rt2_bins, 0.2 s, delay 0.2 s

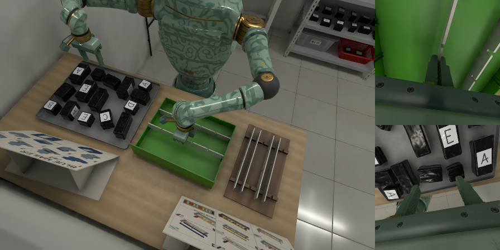R 421 -358 181, 1 0 -100, 0 -100 0, 70. L 565 140 58, 0 2 -100, -100 5 0, 3. Base. Camera 937 265 880, -47 -15 -87, -37 93 4

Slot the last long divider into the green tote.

0 128 128 128 128 128 128 93 128 128 120 127 128 128 255 128 128 128
